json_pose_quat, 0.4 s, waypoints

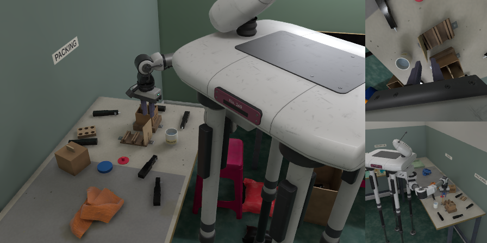R 613 64 138, 0 0 -100, 91 40 0, 24. Base. Camera -415 649 915, 66 -49 -57, -60 -80 -2
{"arm": {"position": [0.613, 0.064, 0.138], "rotation": [0.002, 0.546, 0.838, 0.001], "gripper": 0.024}, "base": [0.000, 0.000, 0.000]}

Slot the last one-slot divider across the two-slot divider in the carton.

{"arm": {"position": [0.610, 0.066, 0.135], "rotation": [0.002, 0.496, 0.868, 0.002]}}
